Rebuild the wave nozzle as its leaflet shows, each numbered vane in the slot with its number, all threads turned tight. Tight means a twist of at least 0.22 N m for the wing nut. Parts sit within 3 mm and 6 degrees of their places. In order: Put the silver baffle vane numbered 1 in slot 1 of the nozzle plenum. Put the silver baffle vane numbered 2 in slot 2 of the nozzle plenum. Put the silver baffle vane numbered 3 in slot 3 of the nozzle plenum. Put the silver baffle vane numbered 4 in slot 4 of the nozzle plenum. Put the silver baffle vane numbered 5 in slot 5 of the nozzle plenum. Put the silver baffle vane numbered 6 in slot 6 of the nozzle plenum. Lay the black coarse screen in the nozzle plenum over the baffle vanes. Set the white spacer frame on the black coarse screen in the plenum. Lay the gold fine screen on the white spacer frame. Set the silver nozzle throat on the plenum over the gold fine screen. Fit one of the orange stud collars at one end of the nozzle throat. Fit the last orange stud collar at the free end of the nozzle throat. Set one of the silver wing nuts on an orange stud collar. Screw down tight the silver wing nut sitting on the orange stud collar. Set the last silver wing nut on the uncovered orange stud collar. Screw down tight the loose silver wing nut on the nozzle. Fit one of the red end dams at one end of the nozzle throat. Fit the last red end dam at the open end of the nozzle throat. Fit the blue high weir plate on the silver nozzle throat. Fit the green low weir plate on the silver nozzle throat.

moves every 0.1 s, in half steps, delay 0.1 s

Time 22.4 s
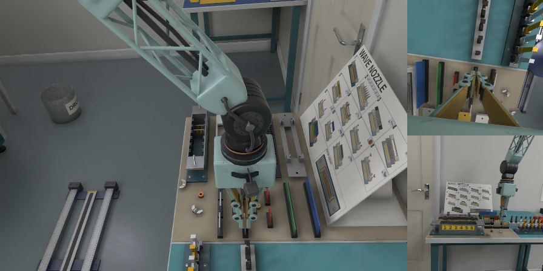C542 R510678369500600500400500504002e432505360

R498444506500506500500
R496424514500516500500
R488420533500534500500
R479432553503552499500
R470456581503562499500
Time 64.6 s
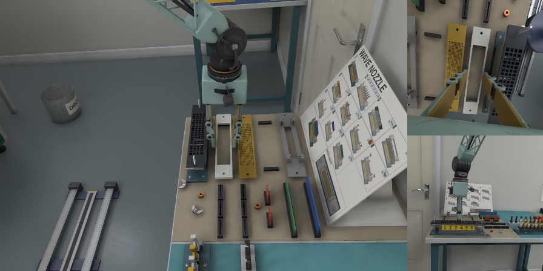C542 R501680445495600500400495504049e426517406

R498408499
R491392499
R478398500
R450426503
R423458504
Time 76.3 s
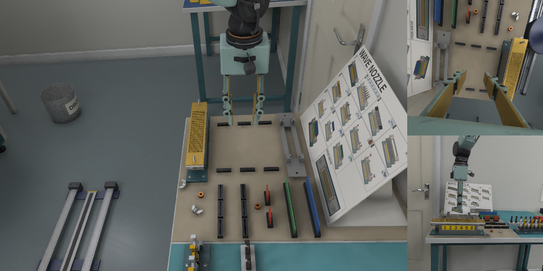C542 R526659444497600499400497504058e431523402

R608506497
R599504496
R580506499
R563512499
R544524498
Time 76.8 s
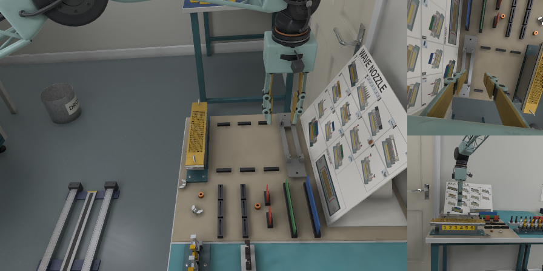C542 R547660442498600500400498504058e442551400

R532536500
R519538501
R511534502
R503522502
R500514500
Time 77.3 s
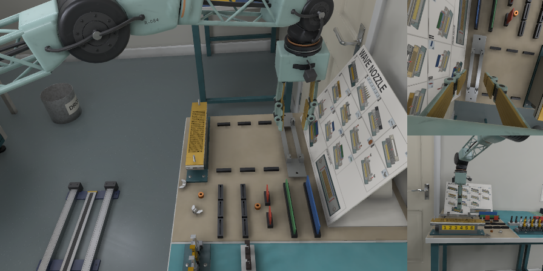C542 R552667442499600500400499504058e444562400

R500506500
R502504501
hold
hold
hold
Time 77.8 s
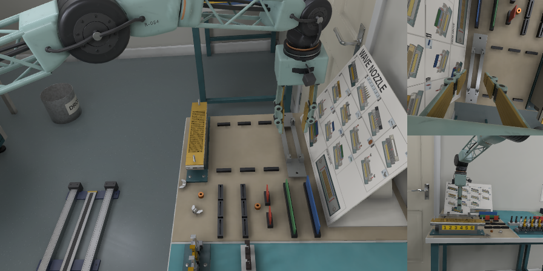C542 R552669442500600500400500504058e444562400

R500514500
R500532500
R500554500
R499562502
R501550503
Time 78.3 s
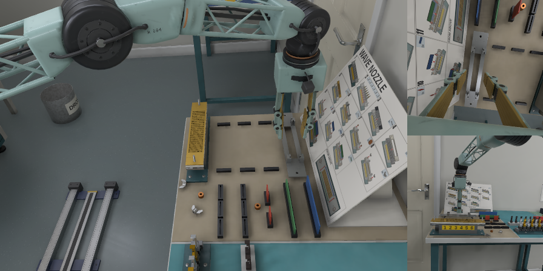C542 R552678442500600500400500504058e445567401

R501532503501500498460
R500514500501500498460
R500504500500500500460
hold
hold
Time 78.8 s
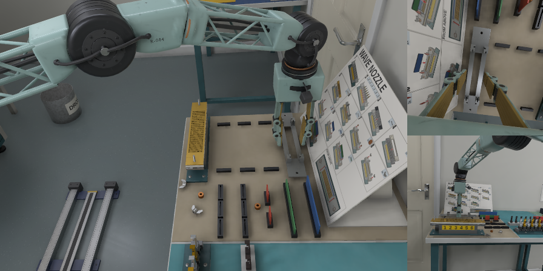C542 R552682443500600500400500504058e445570401

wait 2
R500500500500500500460
R500500500500500500490
R500500500500500500490
R500498500500500500490
R500486500
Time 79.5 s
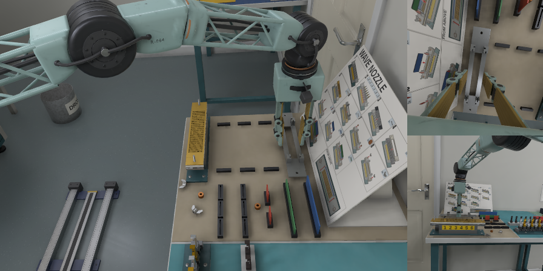C542 R552682443500600500400500504049e445570401

R500468500
R500434500
R496408499
R481394499
R461400500
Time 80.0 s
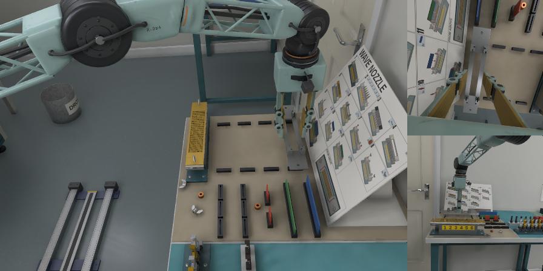C542 R552669443500600500400500504049e443556400

R441426502
R428450503
R414472503
R398484504
R381492505
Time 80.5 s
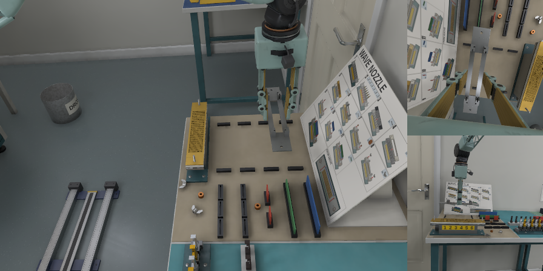C542 R535655443501600501400501504049e431523401

R370496504
R364496502
R362496504
R370496504
R381496505
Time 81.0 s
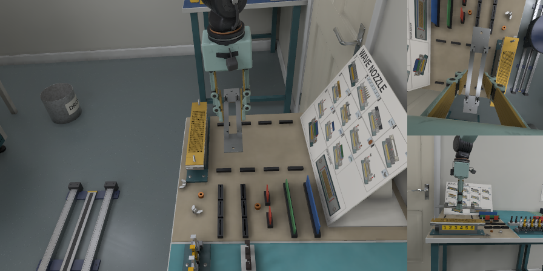C542 R498655445503600501400503504049e413496403

R404498503
R427500501
R456510502
R482522502
R497524501
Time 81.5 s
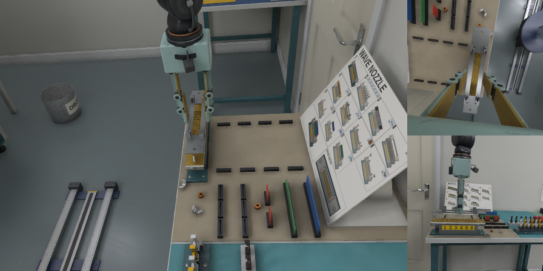C542 R481656445501600500400501504049e407489405

R502516501
R502504501
R502500501
hold
hold
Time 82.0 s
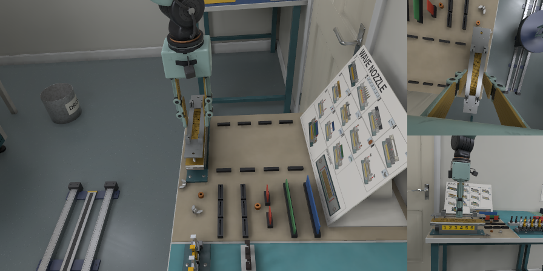C542 R481659446500600500400500504049e408491405

R500502500
R500506500
R499510502
R499510502
R500514500
R500520500
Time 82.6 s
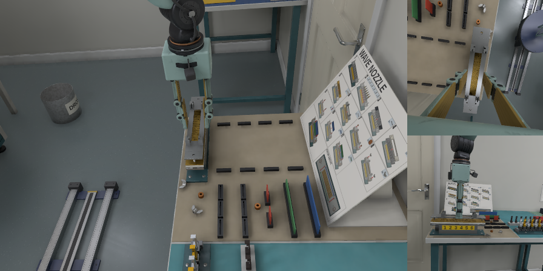C542 R481662446500600500400500504049e409493406

R500520500
R500516500
hold
hold
hold
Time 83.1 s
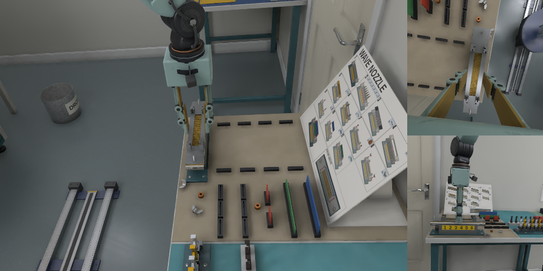C542 R481666446500600500400500504049e411495407

R500498500
R500500500500500500510
R500500500500500500507
hold
hold
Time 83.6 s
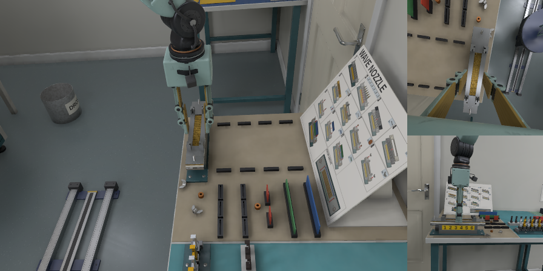C542 R481666446500600500400500504057e411495407

R500498500
R500490500
R498478499500500500467
R499462490
R500454478
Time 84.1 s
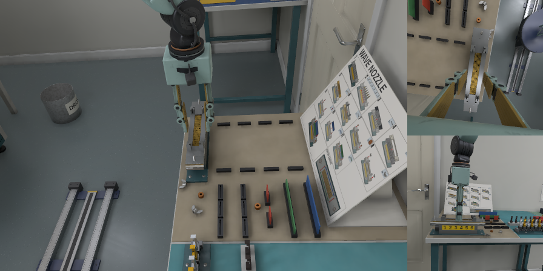C542 R481662445500600500400500504034e409492405

R503466449
R505484421
R506498398
R504498387
R504498382
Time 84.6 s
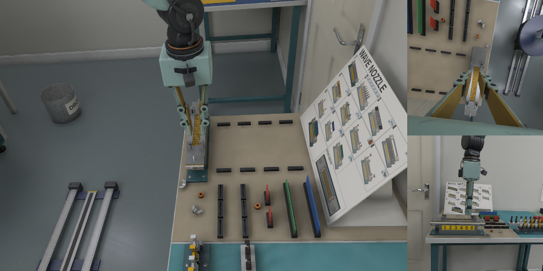C542 R482657425500600501400500504024e409485392

R505504385
R504518397497502501500
R503532413
R503548437
R503560456
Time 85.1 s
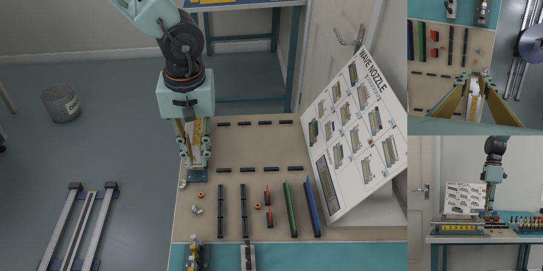C542 R483663401500600501400500505024e414485379

R500562476
R501558488
R501544496
R501532498
R500520500
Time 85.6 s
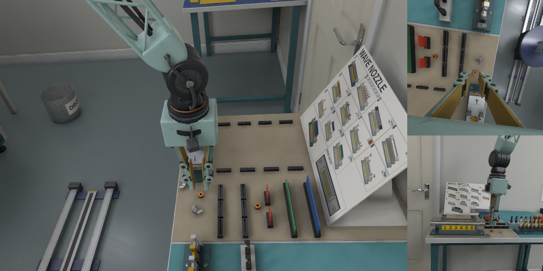C542 R483675397500600500400500505024e420493379

R498512499
R500508500
R500504500
hold
hold
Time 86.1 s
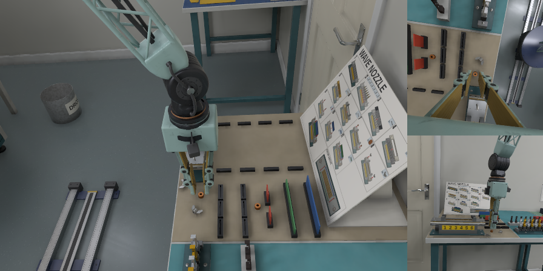C542 R483678397500600500400500505024e421494379

hold
R500514500
R500528500
R499536502
R499526502500500500476
R499514502
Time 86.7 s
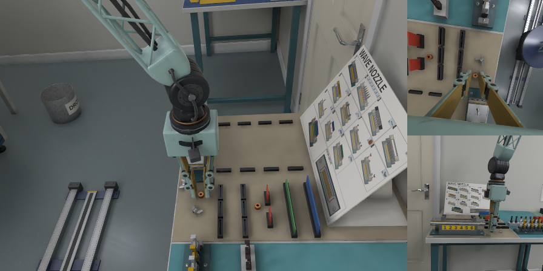C542 R483683397500600500400500505024e424498380

R500506500
hold
hold
hold
R500498500
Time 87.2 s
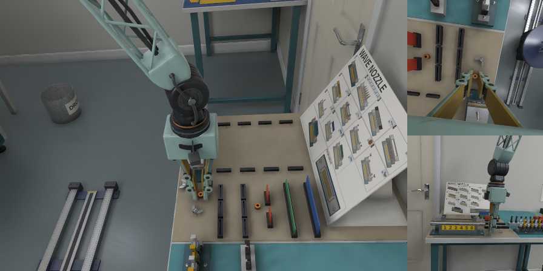C542 R482684397500600500400500505015e424499380

R500486500
R500468500
R500438500
R501412503
R499392519
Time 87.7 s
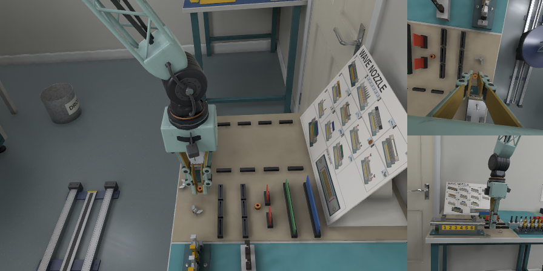C542 R483670398501600500400501505015e418490379

R500390543
R500416582
R498448614
R499480634
R498496643
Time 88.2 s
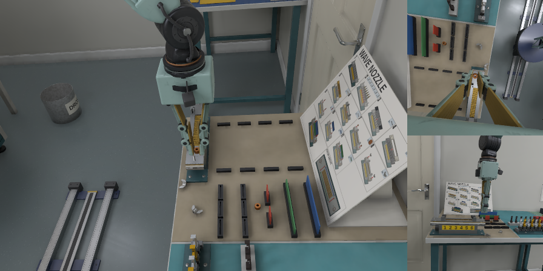C542 R482654419500600499400500505015e408483389

R499502646
R499502646
R500502644
R498502643
R497504633
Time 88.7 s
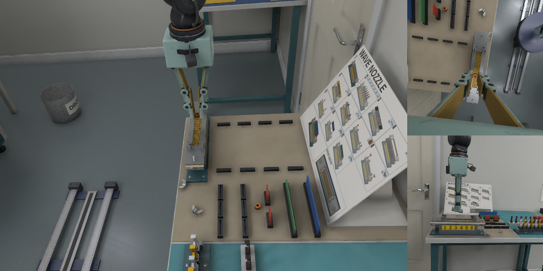C542 R483654455499600498400499505015e406493410

R499502617
R500504594
R500508572
R500518543
R499524519
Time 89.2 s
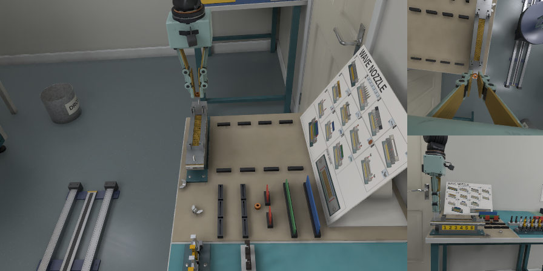C542 R482655477499600498400500505015e405501422

R502522504
R501514498
R500506500
hold
R500504500
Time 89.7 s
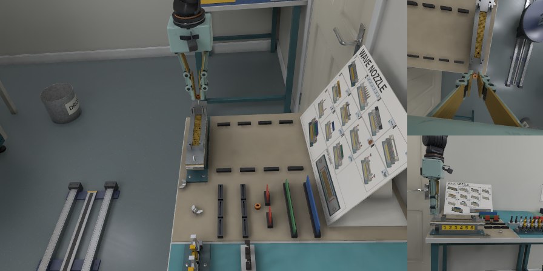C542 R482659478500600500400500505015e406503423

hold
hold
hold
R500504500
R500510500
R500516500
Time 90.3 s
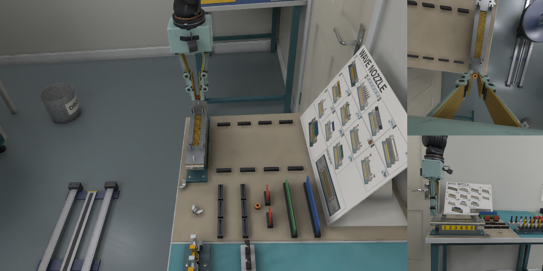C542 R482660478500600500400500505015e407503423

R500518500
R500520500
R500518500
R500512500
hold
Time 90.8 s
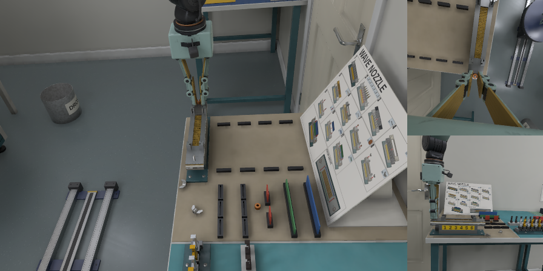C542 R483664478500600500400500505015e408506424

hold
hold
R500500500500500500510
R500500500500500500509
hold
hold
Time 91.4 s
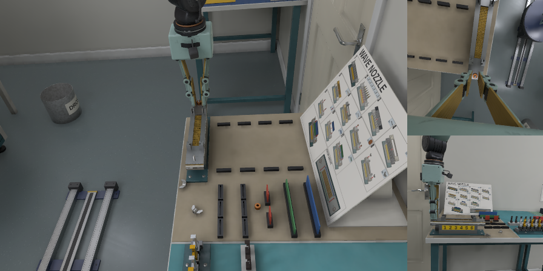C542 R483664478500600500400500505024e408506424

R500498500
R500486500
R501472498
R506462487500502500500
R513462470500508500500
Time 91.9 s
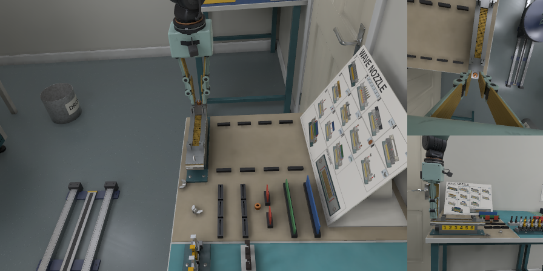C542 R483660477500600500400500506024e407503423

R525474437500518500500
R537490409500530500500
R550500386502544501500
R554500373501556503500
R555498368499562502500
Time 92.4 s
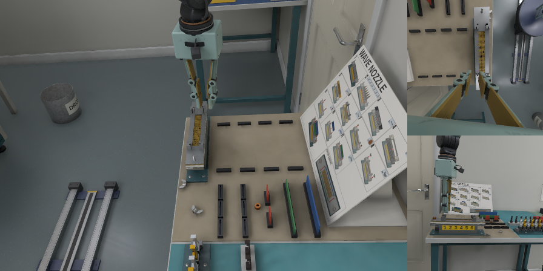C542 R491657457500600501405500531024e412498408

R556500366497562501500
R556500366498562499500
R556500366498562499500
R556500366497562501500
R555502368497562501500
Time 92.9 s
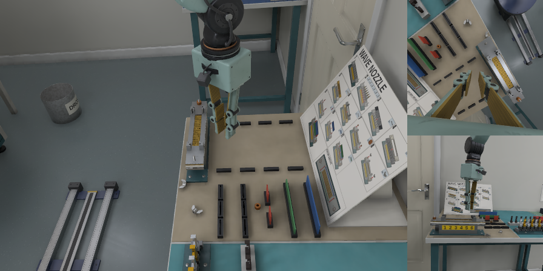C542 R505656422500600502436499577024e421497387

R556504369496564499500
R554510373497564498500
R547534390497564498500
R537558409497562498500
R523576443496546499500
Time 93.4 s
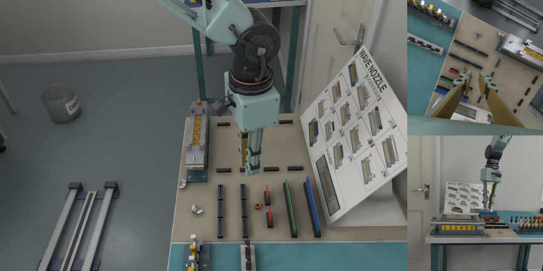C542 R518660391499600501488499599024e430503370

R512578472497526498500
R506564492497510498500
R500544500
R501526503
R499514502
